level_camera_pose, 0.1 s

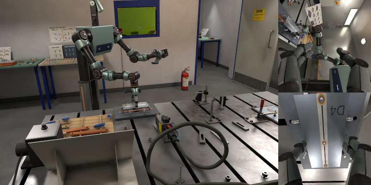R -53 644 1491, 0 100 -1, -19 1 98, 94, tips 0 -57 146, 12 54 147, -12 54 147. L 113 337 1822, -52 4 -85, -8 -100 0, 64, tips 0 41 146, 12 -40 147, -12 -40 147. Base. Camera 707, -1 34 94, 100 4 0
R487661623500600499481501598094t500500500i500500500m500500500 L528584706448504415492400500064t500500500i500500500m500500500 B500500500

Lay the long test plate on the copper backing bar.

R487661622500600499481501598079t500524499i500481500m500479500 Lt500499500
